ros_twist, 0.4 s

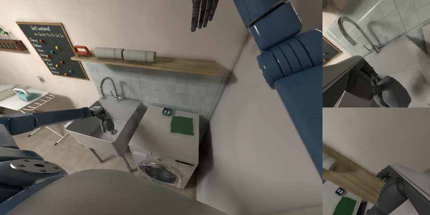R 828 102 816, 0 0 -100, 100 0 0, 136, tips 21 -15 175, 30 148 177, 6 149 178, -18 150 173, -40 147 146. L 637 824 72, 14 7 -99, -90 -42 -16, 4, tips 19 -52 177, 29 -78 179, 6 -77 179, -18 -70 173, -40 -73 155. Camera 138 35 869, 70 25 -67, 34 -94 0

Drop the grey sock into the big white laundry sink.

right_twist: {linear: {x: 0.000, y: -0.001, z: 0.000}, angular: {x: 0.00, y: 0.00, z: 0.00}}
right_gripper: {position: 0.136}
right_thumb: {thumb_x: 0.000, thumb_y: 0.000, thumb_z: 0.000}
right_index: {index_x: 0.000, index_y: 0.000, index_z: 0.000}
right_middle: {middle_x: 0.000, middle_y: 0.000, middle_z: 0.000}
right_ring: {ring_x: 0.000, ring_y: 0.000, ring_z: 0.000}
right_little: {little_x: 0.000, little_y: 0.000, little_z: 0.000}
left_twist: {linear: {x: 0.000, y: 0.020, z: -0.096}, angular: {x: -0.02, y: -0.01, z: -0.01}}
left_gripper: {position: 0.000}
left_thumb: {thumb_x: -0.003, thumb_y: 0.025, thumb_z: 0.012}
left_index: {index_x: 0.001, index_y: -0.019, index_z: 0.007}
left_middle: {middle_x: -0.002, middle_y: -0.014, middle_z: 0.003}
left_ring: {ring_x: 0.000, ring_y: -0.011, ring_z: 0.000}
left_little: {little_x: 0.000, little_y: -0.010, little_z: 0.000}
